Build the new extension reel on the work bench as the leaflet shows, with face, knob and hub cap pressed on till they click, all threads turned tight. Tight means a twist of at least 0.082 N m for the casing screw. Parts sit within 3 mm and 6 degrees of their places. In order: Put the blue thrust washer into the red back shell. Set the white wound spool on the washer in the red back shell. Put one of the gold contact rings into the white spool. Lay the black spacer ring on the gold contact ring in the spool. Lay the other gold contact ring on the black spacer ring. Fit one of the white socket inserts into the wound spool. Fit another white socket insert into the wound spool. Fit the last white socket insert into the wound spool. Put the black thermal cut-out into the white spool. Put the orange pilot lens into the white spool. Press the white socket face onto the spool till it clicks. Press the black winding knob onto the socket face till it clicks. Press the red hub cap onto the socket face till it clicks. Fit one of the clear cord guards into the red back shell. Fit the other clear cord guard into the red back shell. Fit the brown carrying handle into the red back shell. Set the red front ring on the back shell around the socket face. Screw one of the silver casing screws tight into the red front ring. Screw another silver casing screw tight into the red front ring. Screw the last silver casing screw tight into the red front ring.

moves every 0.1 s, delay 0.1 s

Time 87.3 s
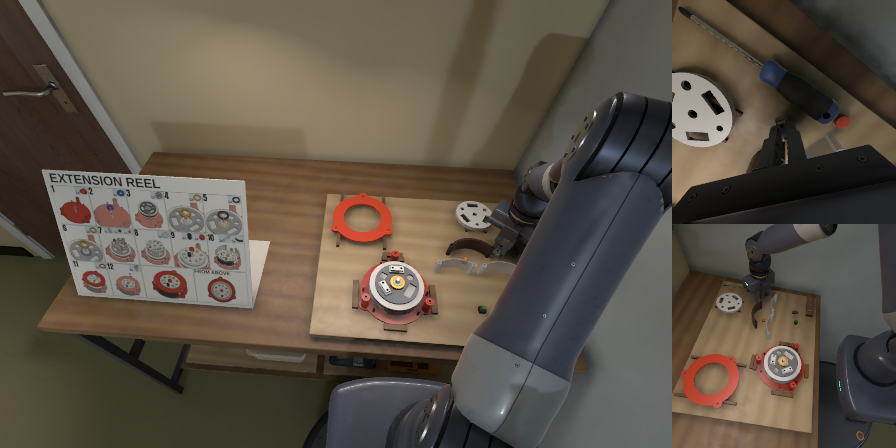C552 R601672360500600499572500431010e571553309

R499476499
R499466499
R496462497500499500500
R485467491
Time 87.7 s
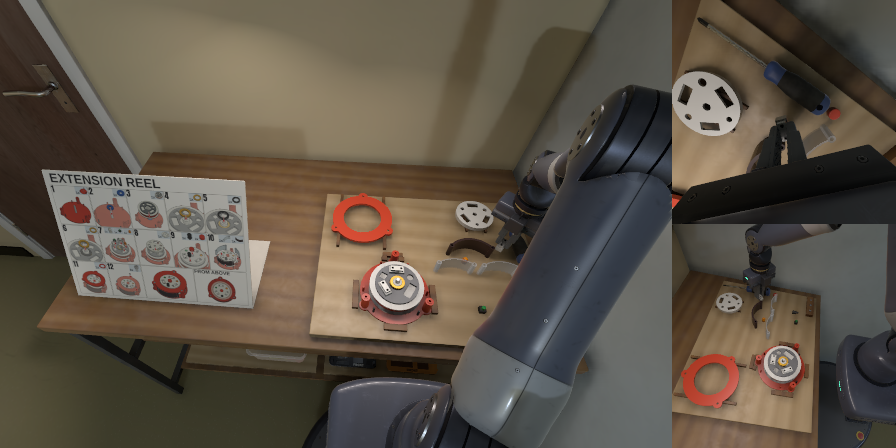C552 R601663360500600500572500431010e568549305

R472477485500498500500
R461490480500497500500
R454500476499496500500
R451504473499496500500
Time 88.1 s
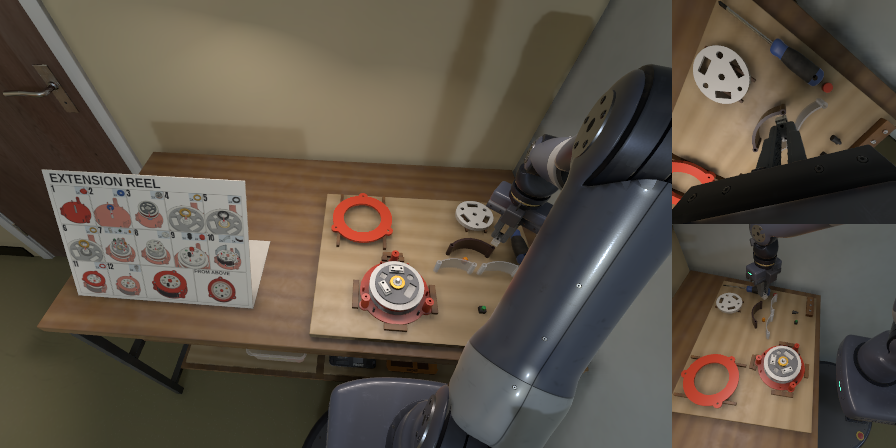C552 R590653355500600500574500433010e560540297

R450504473500497501500
R450503473500497501500
R450504473500496500500
R450504474500496500500
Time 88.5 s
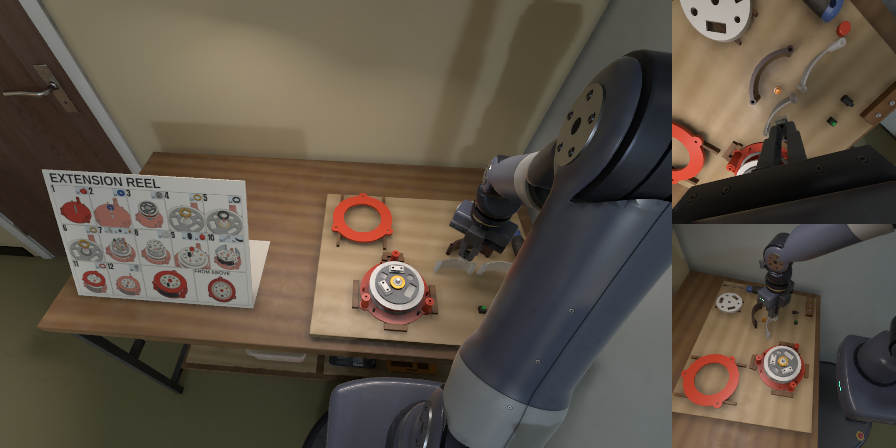C552 R568655343500600499578499437010e550534289

R452503474500496501500
R456503476500497501500
R463503481499497501500
R475506487
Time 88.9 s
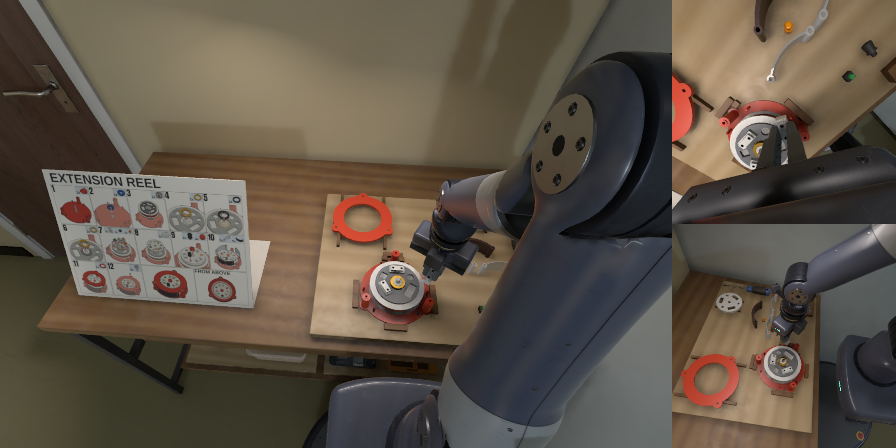C552 R547656332501600500581499441010e541530281

R485508492500499501500
R494507496
R499505500
hold
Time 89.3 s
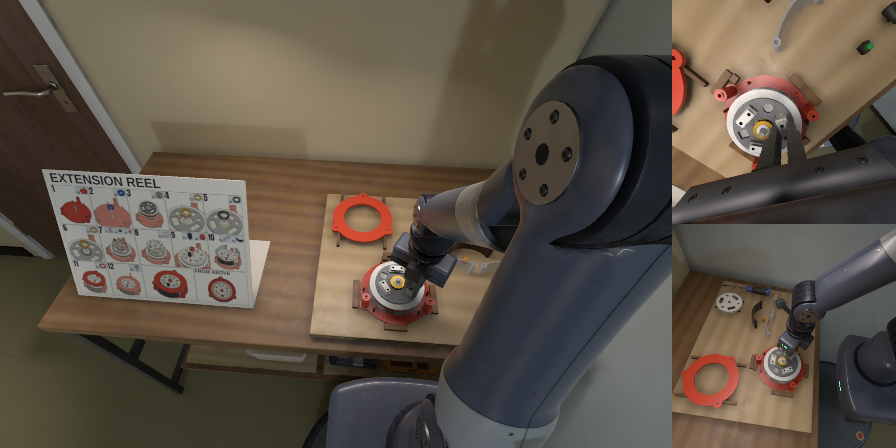C552 R539659328500600499582499443010e539530281

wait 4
R500500499
hold
hold
hold
R500501500
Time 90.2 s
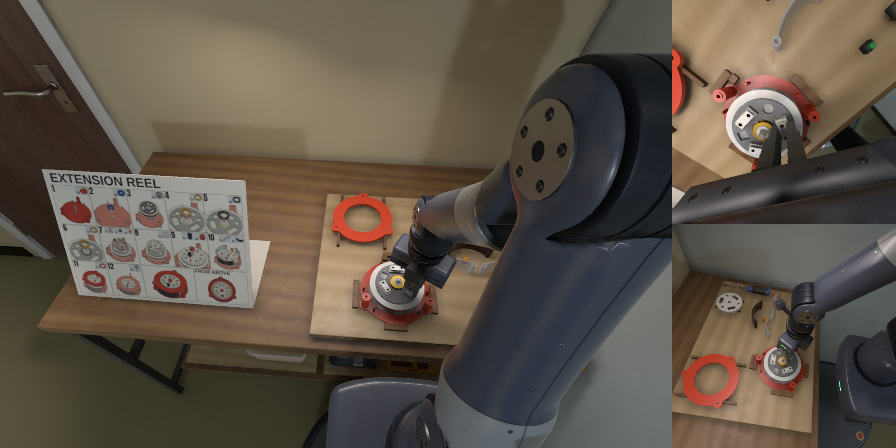C552 R539660328500600499582499443010e539531282

R500502500
R500504499
R500504499
R500504500
